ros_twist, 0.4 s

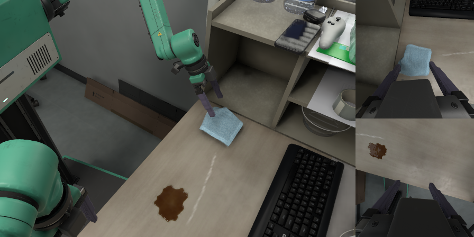R 448 -276 238, 0 0 -100, 0 -100 0, 80. L 559 272 107, 48 0 -88, 0 -100 0, 80. Camera 669 -357 739, -24 62 -75, 93 37 0

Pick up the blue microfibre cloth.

right_twist: {linear: {x: 0.001, y: -0.001, z: -0.009}, angular: {x: 0.00, y: 0.00, z: 0.00}}
right_gripper: {position: 0.080}
left_twist: {linear: {x: -0.001, y: 0.001, z: -0.012}, angular: {x: 0.00, y: 0.00, z: 0.00}}
left_gripper: {position: 0.080}
